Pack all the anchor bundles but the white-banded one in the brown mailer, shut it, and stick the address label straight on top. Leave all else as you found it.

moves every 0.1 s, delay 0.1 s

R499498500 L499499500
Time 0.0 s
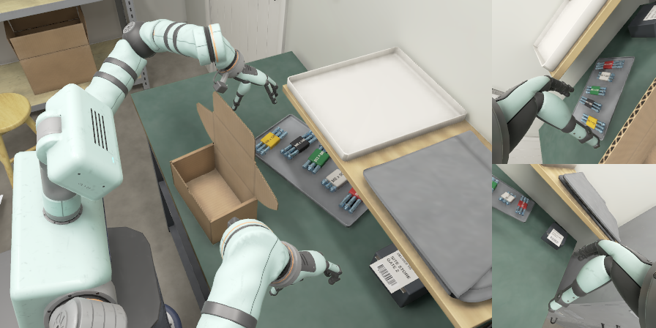C551 R524681331500600500596500529081t513490603i518589604m503590605e473655257 L505688449500600500404500471080t513510603i518411604m503410605e433673491

B499504498
B496513493
R497498502 B492525486
L495498505 B488536479
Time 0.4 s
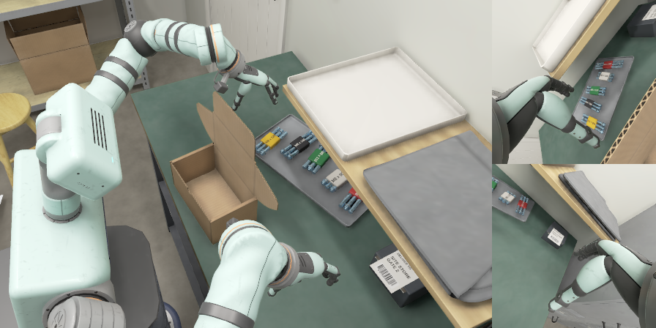C551 R522681331499600501596501528081t513490603i518589604m503590605e471655259 L505688450499600500404500472080t513510603i518411604m503410605e432673493

B485546474
B483553470
B483557468
B483558468
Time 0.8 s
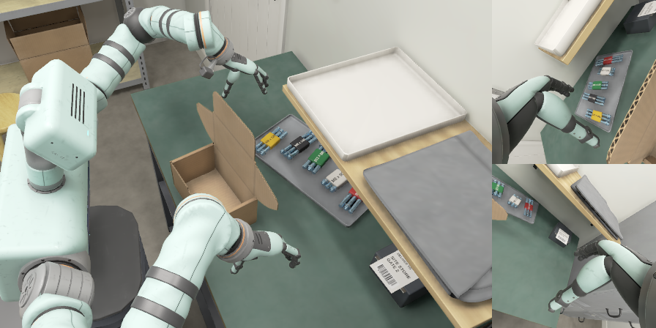C551 R505680341500600500598500520081t513490603i518589604m503590605e451654271 L498688461500600500402500481080t513510603i518411604m503410605e430673507

B483556469
B484551471
B486544475
B489534481
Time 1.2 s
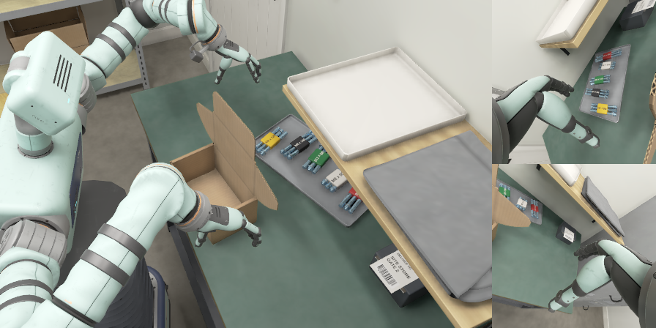C551 R490681353500600500599500510081t513490603i518589604m503590605e428655287 L494688472500600500401500490080t513510603i518411604m503410605e431673524

B493522487
B497510494
hold
hold
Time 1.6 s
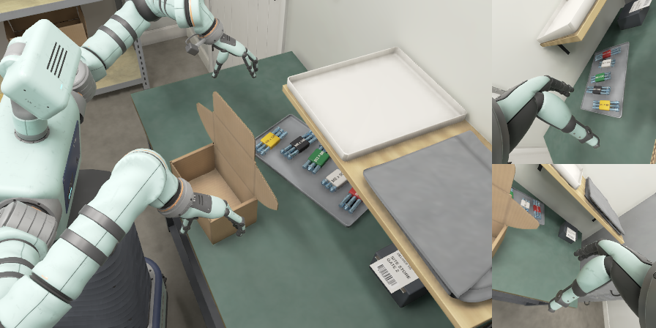C551 R485681357500600500600500507081t513490603i518589604m503590605e419655295 L492688476500600500400500493080t513510603i518411604m503410605e432673531

hold
hold
hold
hold
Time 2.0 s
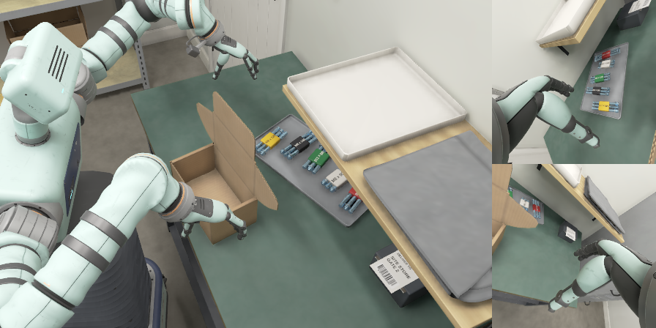C551 R485681356500600500600500507081t513490603i518589604m503590605e419655295 L493688475500600500400500493080t513510603i518411604m503410605e432673532

hold
hold
hold
hold
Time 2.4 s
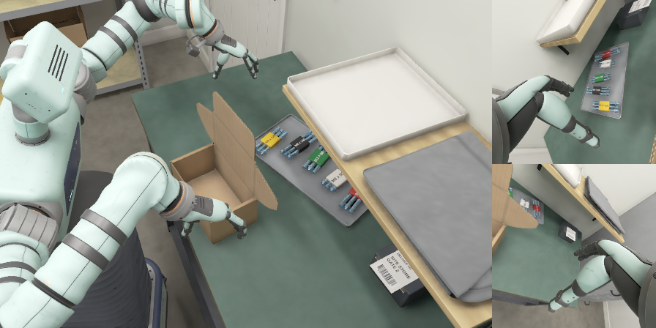C551 R485681356500600500600500507081t513490603i518589604m503590605e419655295 L493688475500600500400500493080t513510603i518411604m503410605e432673532

Le496492500
Le489481501
Le487477500
Le487478499
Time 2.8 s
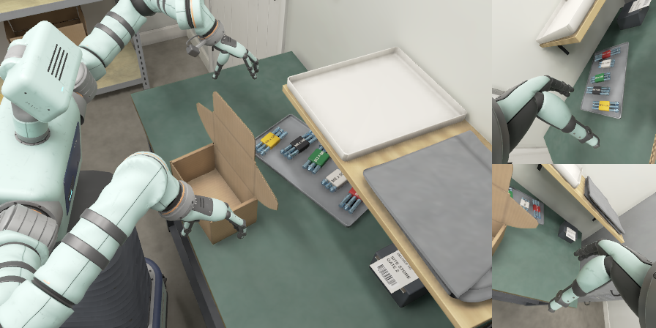C551 R485681356500600500600500507081t513490603i518589604m503590605e419654295 L493688475500600500400500493080t513510603i518411604m503410605e429669532

Le488478497
Le488478496
Le488479495
Le489480494
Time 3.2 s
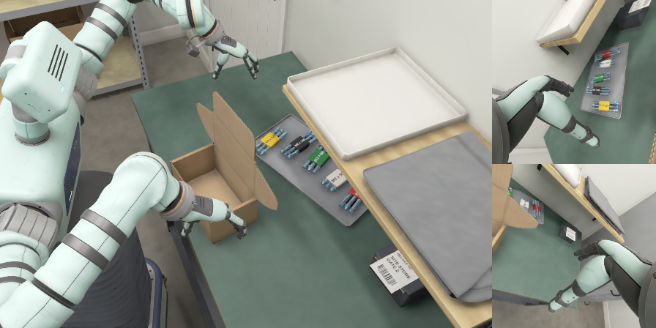C551 R485681356500600500600500507081t513490603i518589604m503590605e419654295 L493688475500600500400500493080t513510603i518411604m503410605e423658531

Le490480493
Le490479492
Le492483492
hold
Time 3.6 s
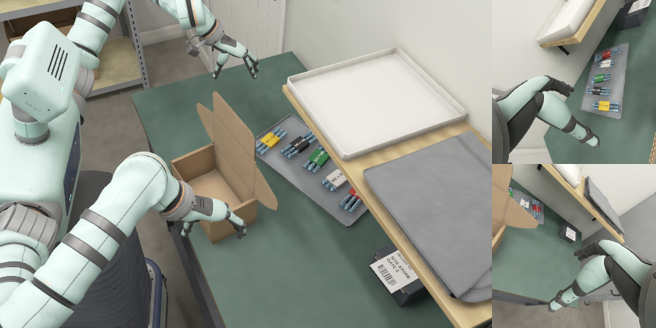C551 R485681356500600500600500507081t513490603i518589604m503590605e419654295 L493688475500600500400500493080t513510603i518411604m503410605e417649528

hold
hold
hold
L499500500m500501500
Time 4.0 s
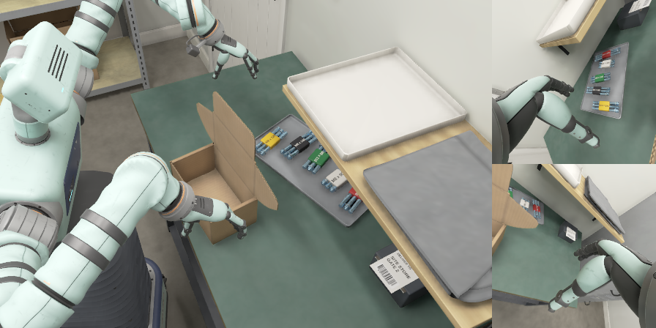C551 R485681356500600500600500507081t513490603i518589604m503590605e419655295 L493688475500600500400500493080t513510603i518411604m503410605e416647527

L505506500500503500500t500494501i500506501m500506500
L512513500501507500500t500489501i500511501m500512500
L520523499501512500500t500488501i500512501m500512500
L527531499501515500500t500488500i500511500m500512500e520513497
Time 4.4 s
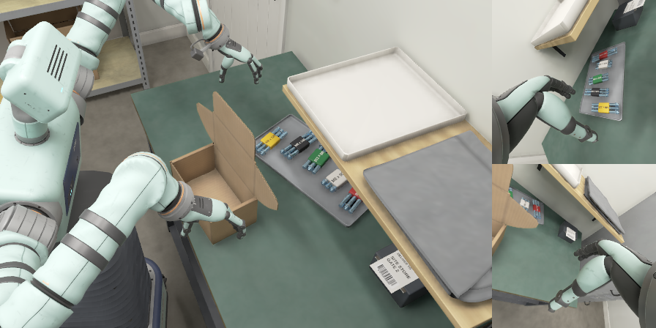C551 R485681356500600500600500507081t513490603i518589604m503590605e419655295 L497693475500600501400500501071t513503605i518420606m503419605e418649527

L531535500502517499500t500497500i500502500m500501500
L532536499502518498500t500485500i500509500m500505500
L531537499502518499500t500496500i500503500m500504500
L531537499502518499500i500503500
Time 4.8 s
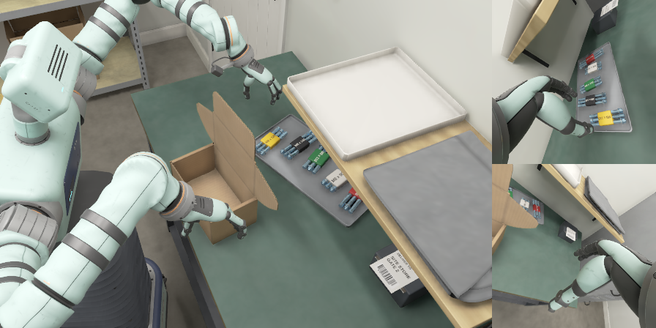C551 R485681356500600500600500507081t513490603i518589604m503590605e419654295 L511709475500600504404499527051t513491605i518429606m503426605e428656526

L532537499501518498500t500491499i500506500m500505500
L533537499501518498500t500501500i500500499m500501500
L532537499502518498500i500499500
L531536499502517497500i500497500
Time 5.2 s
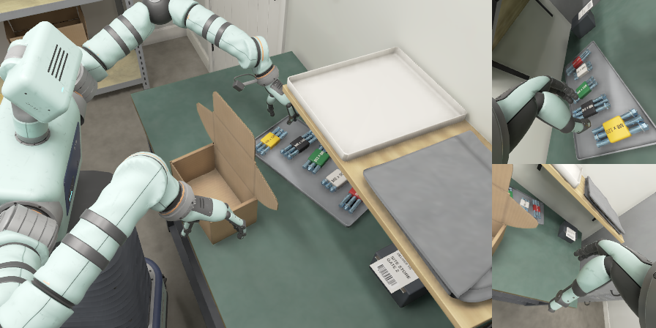C551 R485681356500600500600500507081t513490603i518589604m503590605e419654295 L526726475502600506415499552043t513487605i518432605m504431605e441669522

L529532499501515497500
L524527499501514498500
L516519500501510498500
L509511500500506498500
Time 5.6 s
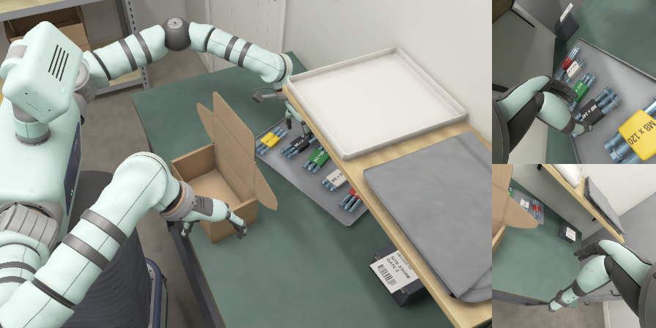C551 R485681356500600500600500507081t513490603i518589604m503590605e419654295 L537739475506600507427499569048t513491605i518430606m504430605e451684514

L503504500
hold
hold
hold
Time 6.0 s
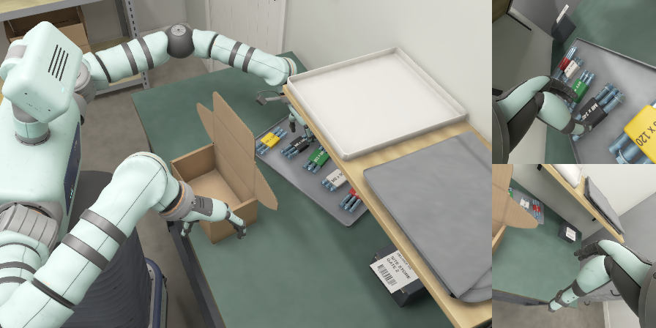C551 R485681356500600500600500507081t513490603i518589604m503590605e419654295 L540742475508599507431500573048t513491605i518430606m504430605e453689512

hold
hold
L498498500
L497497500
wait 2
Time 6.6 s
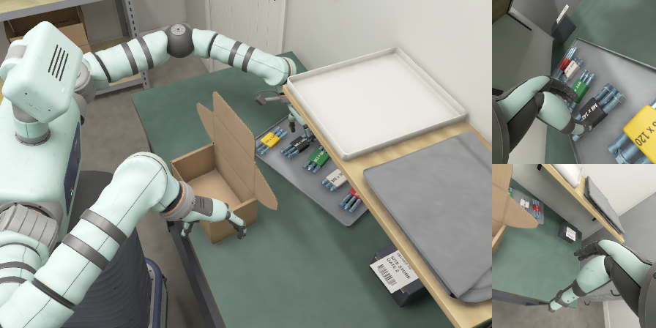C551 R485681356500600500600500507081t513490603i518589604m503590605e419654295 L540742475508599507431500572048t513491605i518430606m504430605e453688512

hold
L498505500500501500500
L497512499500502500500e503506496
L497515500
L498515500
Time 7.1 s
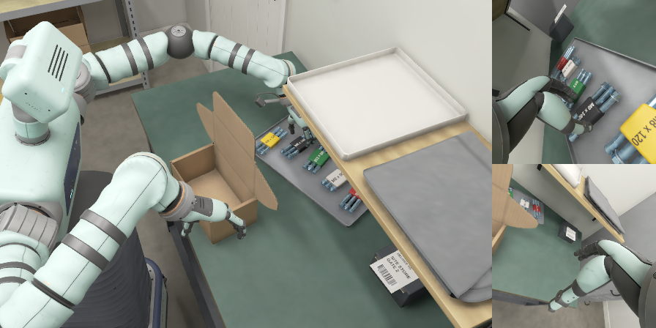C551 R485681356500600500600500507081t513490603i518589604m503590605e419655295 L540745475508599507432500574048t513491605i518430606m504430605e453689512

L498512500
L498507500
hold
L499499500
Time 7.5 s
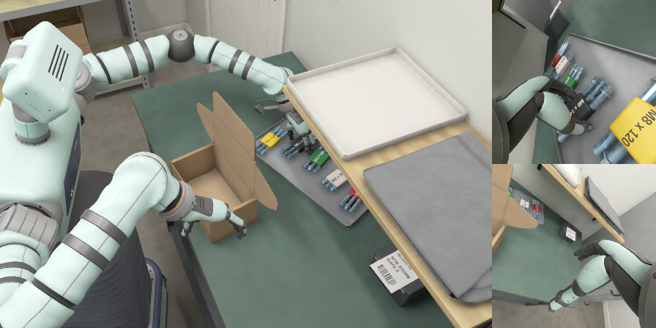C551 R485681356500600500600500507081t513490603i518589604m503590605e419655295 L539751475508599507432500574048t513491605i518430606m504430605e453692512

hold
hold
Lt500497500i500502500m500503500
Lt500491500i500508500m500508500
Lt500488500i500512500m500512500
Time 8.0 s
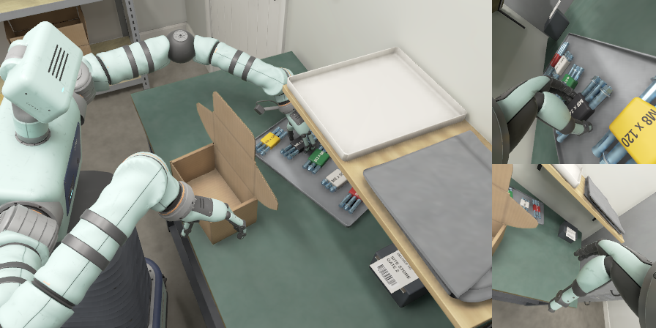C551 R485681356500600500600500507081t513490603i518589604m503590605e419655295 L539751475508599507432500574048t513491605i518430606m504430605e453692512

Lt500496500i500506500m500506500
Lt500493498i500503499m500500499
Lt502478494i500510497m500503497
Lt503467489i499518495m500508497
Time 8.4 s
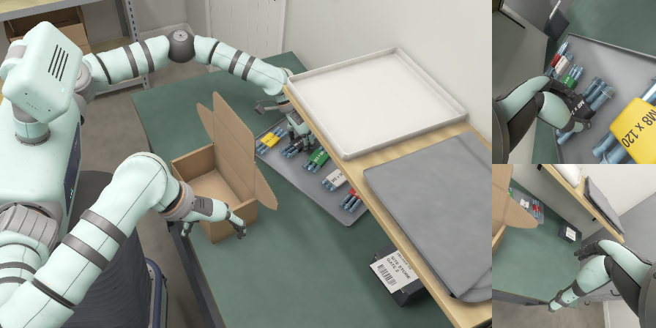C551 R485681356500600500600500507081t513490603i518589604m503590605e419655295 L539751475508599507432500574038t513487605i518437606m503436606e453692512

Lm500510497
Lt503468489i499523494m500514497
hold
hold
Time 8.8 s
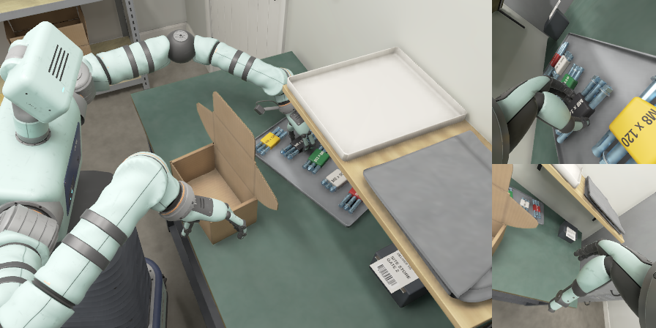C551 R485681356500600500600500507081t513490603i518589604m503590605e419655295 L539751475508599507432500574035t513483604i517436605m503436605e453693512

L498498500
hold
L498496500
L498488500
L496478500
L485471503501498501500
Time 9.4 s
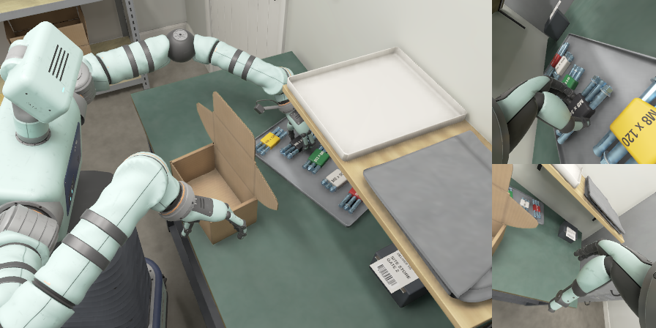C551 R485681356500600500600500507081t513490603i518589604m503590605e419655295 L539749475508599507432500574035t513484604i517437605m503436605e453691512

L472469507502496503500
L460474509502494504500e477468524
L452480511502493505500
L449485512503493506500
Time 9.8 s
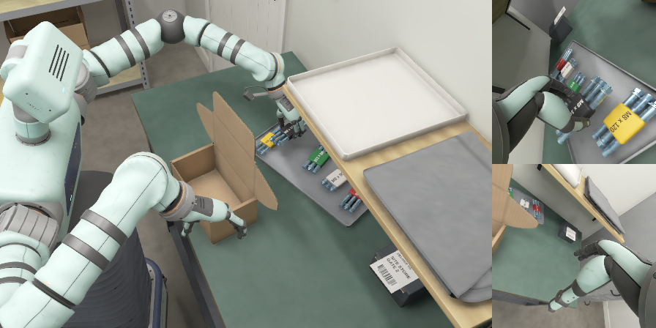C551 R485681356500600500600500507081t513490603i518589604m503590605e419655295 L528738477504599510428496570035t513484604i517437605m503436605e445680521

L448488512503493506500
L448490511503494506500
L448491511504494506500t502467488
L448492511504493506500
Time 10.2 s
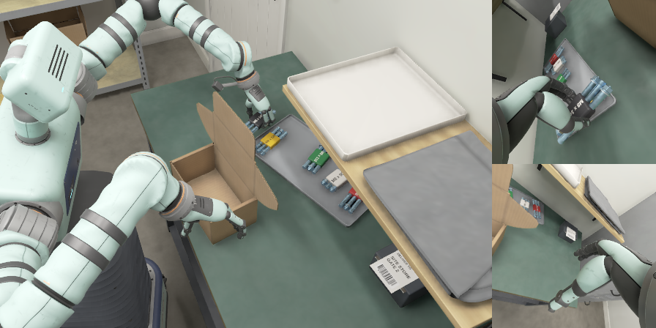C551 R485681356500600500600500507081t513490603i518589604m503590605e419654295 L506733482496599514422488562035t513484604i517437605m503436605e431670531

L447492510503493506500
L447490510503493507500e469491512
L449486509504492507500
L452478506504490507500
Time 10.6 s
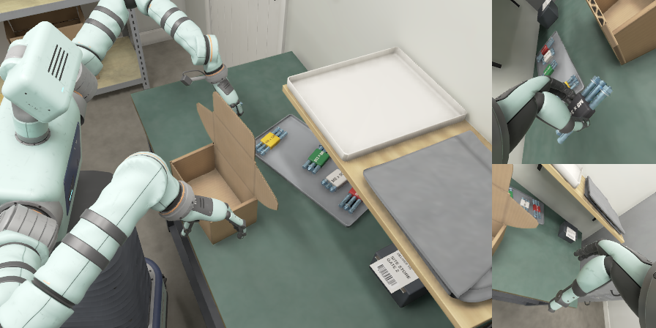C551 R485681356500600500600500507081t513490603i518589604m503590605e419655295 L485731485487598517418480553035t513484604i517437605m503436605e415666538

L457470503503488506500
L464462498502487506500
L472455493501486505500
L481452486500484503500
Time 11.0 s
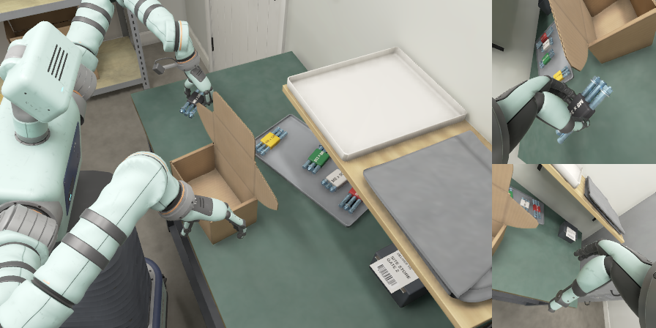C551 R485681356500600500600500507081t513490603i518589604m503590605e419654295 L465720487476595519412471538035t513484604i517437605m503436605e403664541

L487454479500483501500
L492463470500482499500
L497473462500482497500e521469476
L500487455500483495500e526466469
